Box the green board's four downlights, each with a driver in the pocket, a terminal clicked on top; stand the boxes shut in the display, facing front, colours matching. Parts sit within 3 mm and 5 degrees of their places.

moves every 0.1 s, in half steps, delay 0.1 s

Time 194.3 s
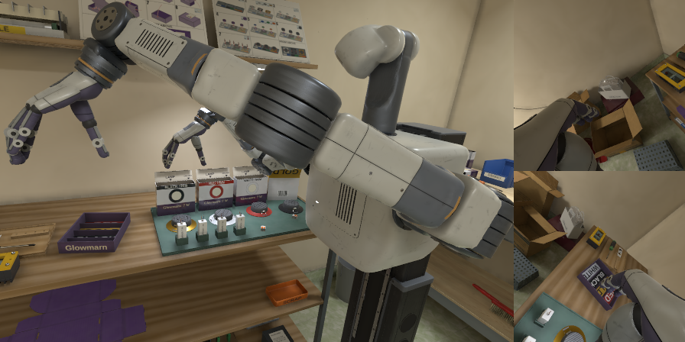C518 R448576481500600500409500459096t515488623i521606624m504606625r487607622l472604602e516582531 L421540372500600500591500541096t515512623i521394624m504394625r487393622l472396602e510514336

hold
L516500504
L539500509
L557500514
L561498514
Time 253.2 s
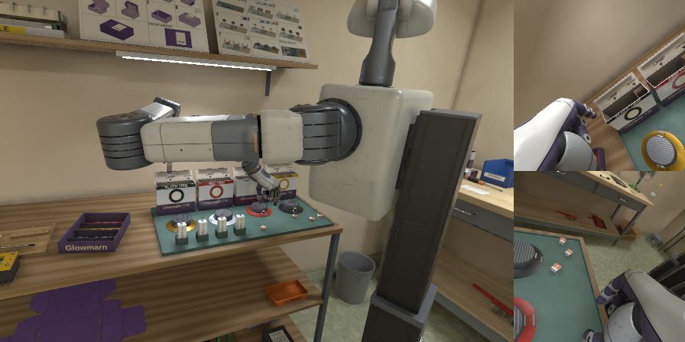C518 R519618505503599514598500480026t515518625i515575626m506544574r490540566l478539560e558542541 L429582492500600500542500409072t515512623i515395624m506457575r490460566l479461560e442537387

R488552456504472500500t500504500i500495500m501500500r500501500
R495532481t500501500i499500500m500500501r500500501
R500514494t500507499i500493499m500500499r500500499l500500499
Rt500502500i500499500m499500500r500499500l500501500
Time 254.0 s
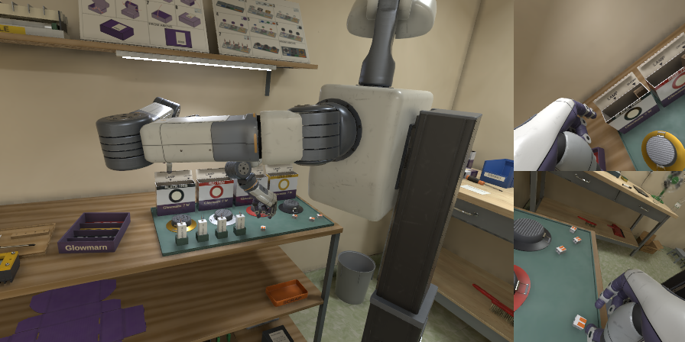C518 R517626498501599517600500497014t515526624i516567625m506543574r490540566l479539559e546545533 L428582492500600500541500409072t515512623i515395624m506457575r490460566l479461560e442537387

hold
hold
hold
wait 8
R499530508502498501500
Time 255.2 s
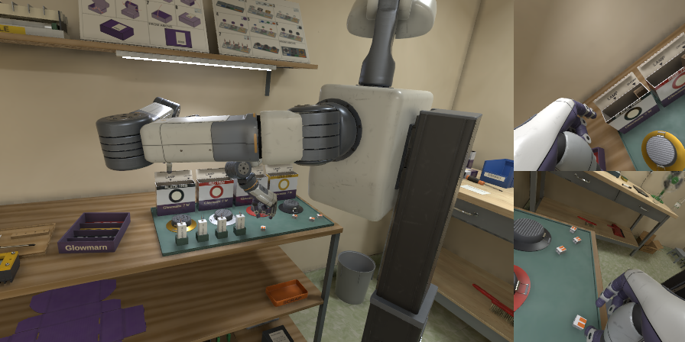C518 R517626498501599517600500497017t515524624i515570626m506543574r490540567l479539560e546545533 L429582492500600500542500409072t515512623i515395624m506457575r490460566l479461560e442537387

R498560514
R499570513
R498558506
R499534502
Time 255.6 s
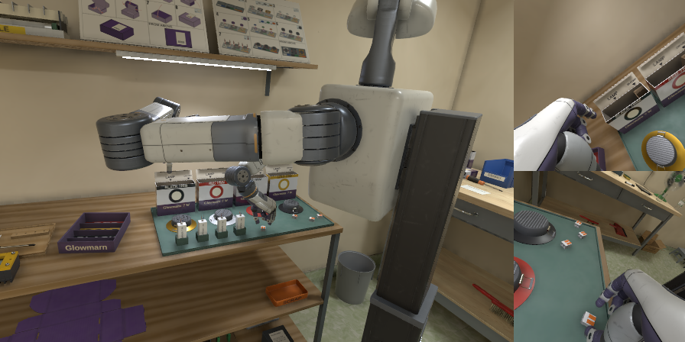C518 R516635500500598517600500498017t515524624i515570626m506543574r490540567l479539560e546550531 L429582492500600500542500409072t515512623i515395624m506457575r490460566l479461560e442537387

hold
hold
R501500498
hold
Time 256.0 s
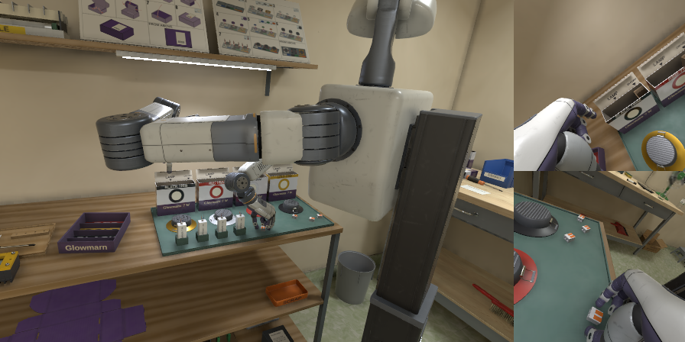C518 R516639500500598518600500498017t515524624i515570626m506543574r490540567l479539560e546553530 L429582492500600500541500409072t515512623i515395624m506457575r490460566l479461560e442537387

hold
hold
R500500500
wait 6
Ri500498500
Rt500504501i500494500
Ri500494500
Rt500504500i500493499
Rt500506500i501493500
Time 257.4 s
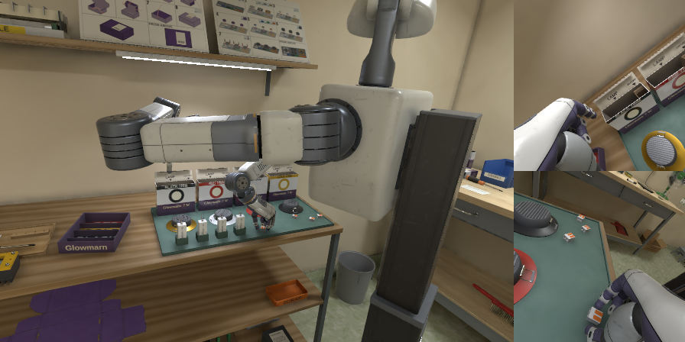C518 R516639500500598517600500498013t515527625i515565626m506543574r490540567l479539560e546553530 L429582492500600500542500409072t515512623i515395624m506457575r490460566l479461560e442537387

hold
Rt500505500i501495500
Rt500503499i500496499r500500499
Rt500509497i501491497m500500498r500500498l500500498
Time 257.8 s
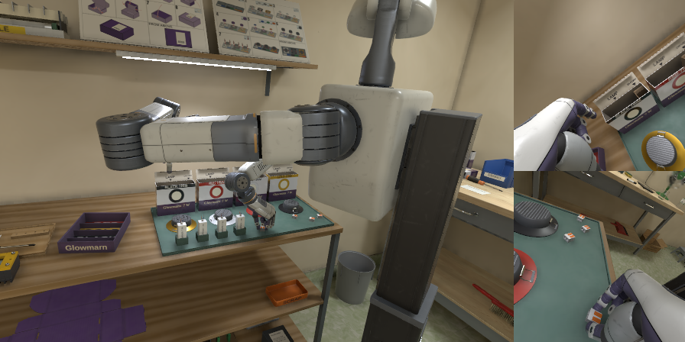C518 R516639500500598517600500498006t515531625i516560626m506543574r490540567l479539560e546553530 L429582492500600500542500409072t515512623i515395624m506457575r490460566l479461560e442537387

Rt501514495i502486494m500500497r500500497l501500497
Rt501513496i502488495m500500497r500500497
R500488500t501508498i501493498m500500497r500500497l501501497
R500468500t501506499i501495499m500500497r500500497
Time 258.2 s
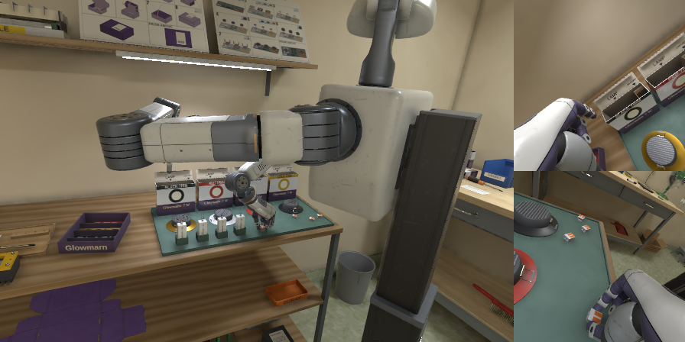C518 R516639500500598517600500498004t515531624i516558625m506544571r490540563l479539557e546553530 L429582493500600500542500409072t515512623i515395624m506457575r490460566l479461560e442537387

R493454497500514500500m500500497r500500497l500500498e500472511
R485450494498538499500i501494498m500500497r500500497l500500498e501480509
R475454488498558499500m500500497r500501498e507488509
R471460486496566500500e511496511
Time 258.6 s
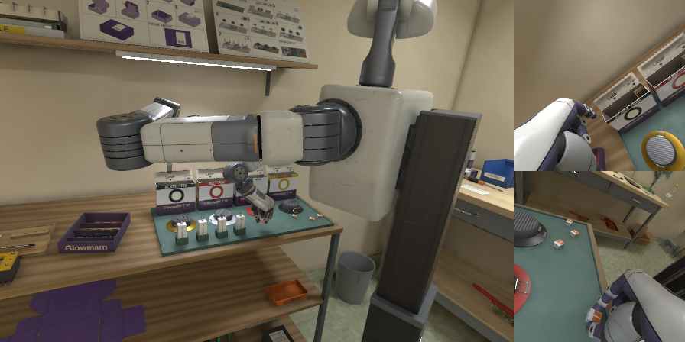C518 R515630499503599517598500482005t515531625i516559626m506544568r490540560l479540554e547549532 L429582492500600500541500409072t515512623i515395624m506457575r490460566l479461560e442537387

R468466483495568502500l500501499e514498512
R467468485494568504500t501507498i501493498m500501499r499501499e517498516
R466470482493566506500i501494498
R468472483493566506500i501493498r500501499
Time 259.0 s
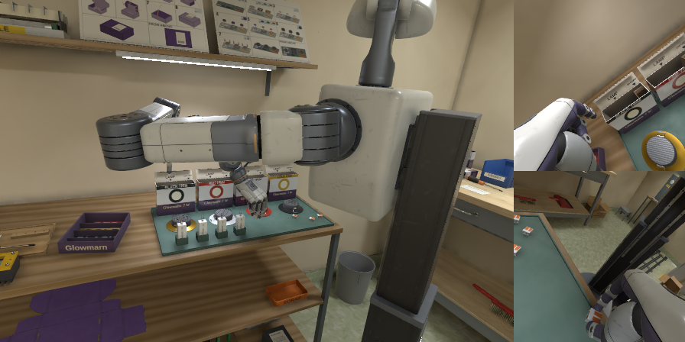C518 R509624495508599511581500441005t515531625i516559625m507544566r490541559l479541553e549548534 L429582493500600500542500409072t515512623i515395624m506457575r490460566l479461560e442537387

R468472483493566508500i501494498
R468474483492566510500i501493498
R467476480493564512500t500508497i501492497m500500499r500501499l500501499e541500525
R467476480492564514500t501507498i501493498e543496526
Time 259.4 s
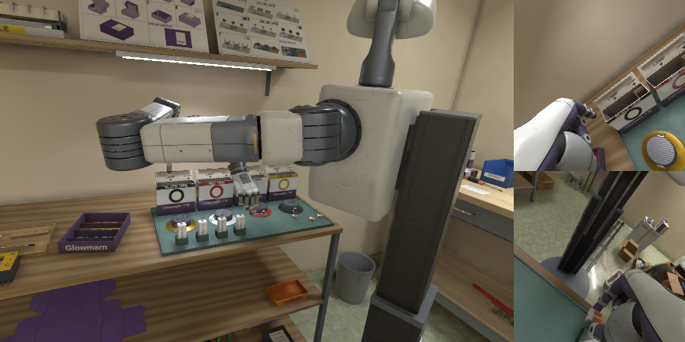C518 R502618492505600503547500412006t515531624i516559625m507545565r490542558l478541553e555549538 L428582493500600500541500409072t515512623i515395624m506457575r490460566l479461560e442537387

R467476480494564519500t501508498i501492498e547494528
R466478478495564522500t501510497i501491497m500500499r499501499l500500499e550496527
R465480475497562523500t501511497i502489496m500500498e544492524
R463482474500562526500t501512496i502488495
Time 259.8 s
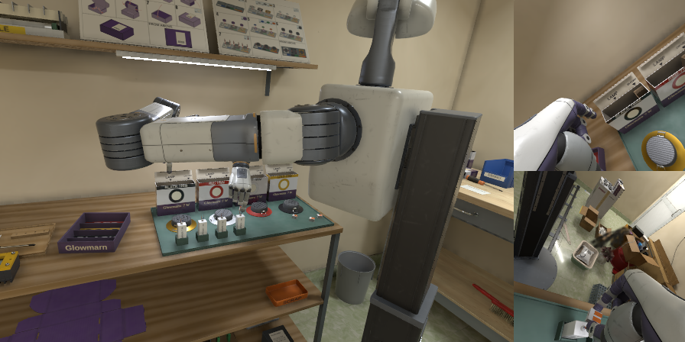C518 R495614487494600500506501400005t515531624i516559625m507545564r490543557l478542552e564548543 L429582493500600500541500409072t515512623i515395624m506457575r490460566l479461560e442537387

R462482476504560528500t501514496i502487495r500500499
R462484472507560531500
R463484470509554532500
R463486468511548531500
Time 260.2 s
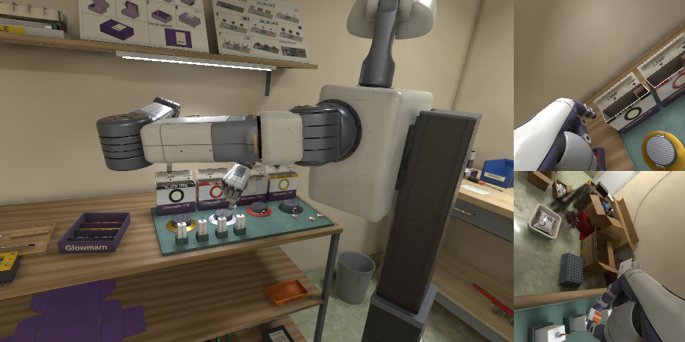C518 R487611483477597510466501406005t515532624i516558625m507545563r490543556l478542551e569545546 L429582493500600500541500409072t515512623i515395624m506457575r490460566l479461560e442537387

R463488468514544529500
R460492466520542532500
R455492467525542534500
R450494464530542538500
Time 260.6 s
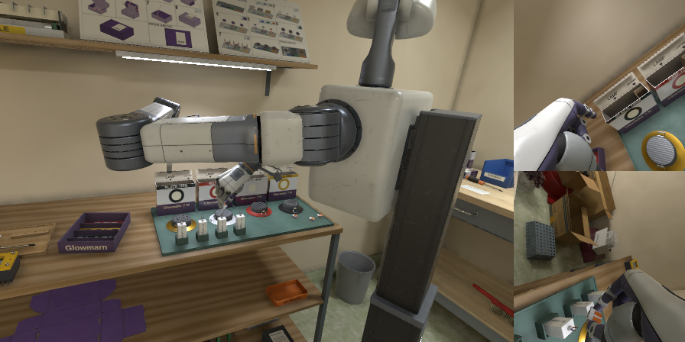C518 R479608477464589529440501420005t515532624i516558625m507545563r490543556l478542551e566548544 L429582493500600500542500409072t515512623i515395624m506457575r490460566l479461560e442537387

R444496462535542540500
R441502459542538541500
R437508457547534538500
R435516458551530538500
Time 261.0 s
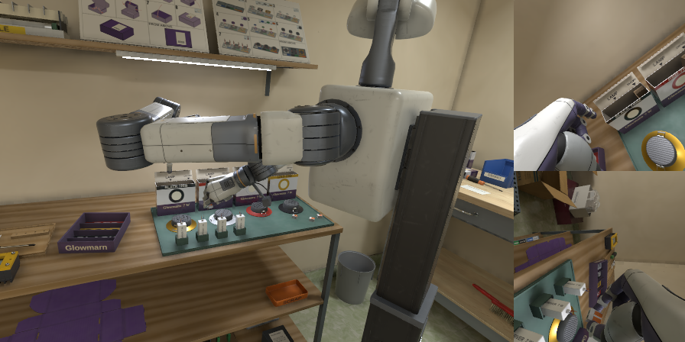C518 R468607471454568558421500438005t515532624i516558625m507545563r490543556l478542551e555565531 L429582493500600500542500409072t515512623i515395624m506457575r490460566l479461560e442537387

R433520464554524537500
R429524478555518535500e449540393
R429528493553512530500e474546405
R446536506537508519500e499548428
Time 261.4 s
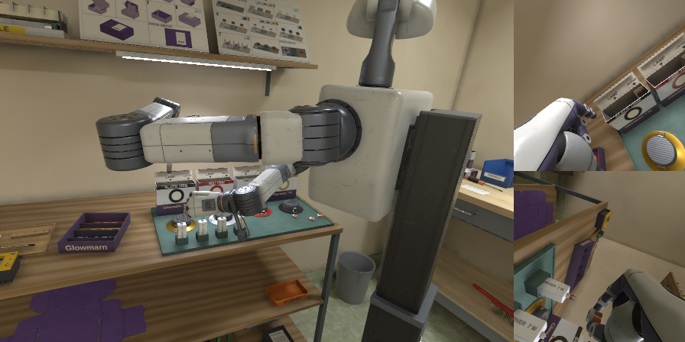C518 R454609466453532582413499450005t515532624i516558625m507545563r490543556l478542551e541574510 L428582492500600500542500409072t515512623i515395624m506457575r490460566l479461560e442537387

R468538509520504508500e512542453
R485528509e513528477
R496514505t502511497i502489497
Rt501507498i501493498
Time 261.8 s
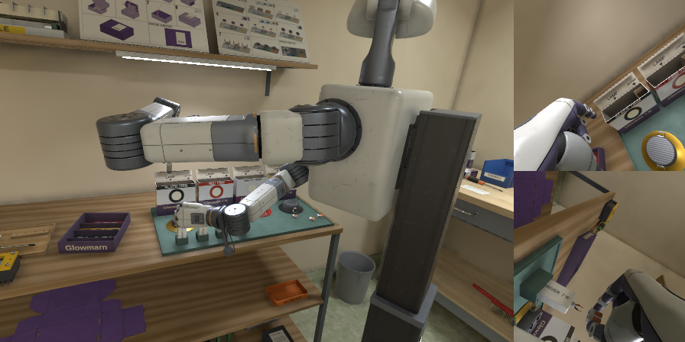C518 R448614467453518587412500453005t515532624i516558625m507545563r490543556l478542551e542582499 L429582493500600500541500409072t515512623i515395624m506457575r490460566l479461560e442537387

Rt501505499i501494499m500500501
Ri501494498r500500501l501500501
Rm500500502
Rr500499501
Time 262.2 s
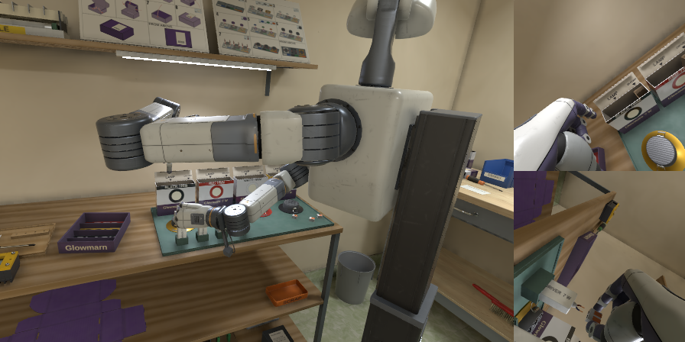C518 R448614468453518587412500452006t516531624i516559626m507545564r490543557l478542552e542582499 L429582492500600500541500409072t515512623i515395624m506457575r490460566l479461560e442537387

hold
hold
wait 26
R498504499496498500500
R496508500492496499500e511510505
